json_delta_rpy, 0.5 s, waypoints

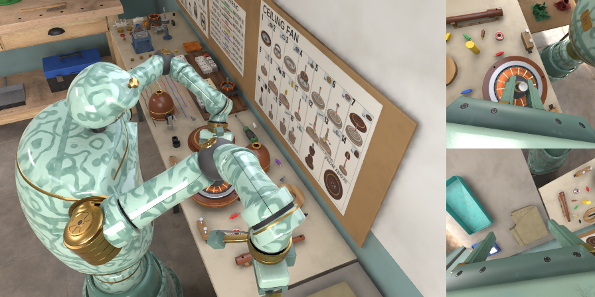R 399 -415 435, 0 0 -100, 0 100 0, 110. L 370 171 137, -16 -54 -83, -96 28 0, 21. Base. Camera 287 -738 1103, 9 71 -70, 99 -13 -1

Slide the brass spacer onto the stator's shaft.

{"right": {"position": {"x": 0.1, "y": -0.2, "z": 0.0}}, "left": {"position": {"x": 0.2, "y": 0.2, "z": -48.1}, "rotation": {"roll": 0.1, "pitch": -0.2, "yaw": 0.1}, "grip": 0.00}, "base": {"forward": 0.0, "left": 0.1, "turn_left": 0.0}}
